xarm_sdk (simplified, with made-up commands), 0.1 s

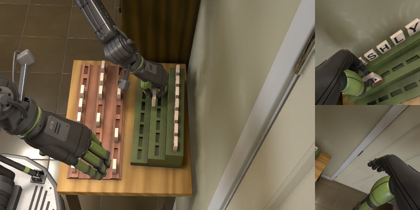R 454 -157 489, 0 0 -100, 100 0 0, 96, tips 15 -12 123, 21 106 124, 4 106 125, -13 107 122, -28 104 102. L 572 257 127, 2 0 -100, -99 -13 -2, 0, tips 15 -37 124, 16 -58 125, 7 -44 63, -10 -42 56, -22 -41 51. Base. Camera 614 -509 1235, -2 55 -83, 99 13 6
right.set_servo_cartesian([453.7, -157.0, 489.0, -179.9, 0.0, 90.0])
right.set_gripper_position(850)
right.move_thumb(15.0, -12.0, 123.1)
right.move_index(21.1, 105.6, 124.2)
right.move_middle(3.9, 106.3, 125.3)
right.move_ring(-12.5, 106.7, 121.6)
right.move_little(-28.1, 104.4, 102.2)
left.set_servo_cartesian([571.8, 257.4, 127.3, -178.7, 0.0, -82.5])
left.set_gripper_position(0)
left.move_thumb(14.9, -37.2, 123.8)
left.move_index(15.9, -58.0, 124.9)
left.move_middle(6.9, -44.2, 63.2)
left.move_ring(-10.2, -42.0, 56.0)
left.move_little(-21.6, -41.4, 51.5)
base.move(0.0, 0.0, 0.0)

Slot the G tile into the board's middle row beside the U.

right.set_servo_cartesian([453.6, -157.2, 488.9, -179.9, 0.0, 90.0])
left.set_servo_cartesian([586.8, 280.0, 112.7, -178.4, 0.2, -82.6])
left.move_thumb(15.7, -46.0, 120.8)
left.move_index(16.8, -49.6, 121.8)
left.move_middle(6.8, -44.2, 63.5)
left.move_ring(-10.0, -41.8, 56.4)
left.move_little(-21.1, -41.2, 52.1)
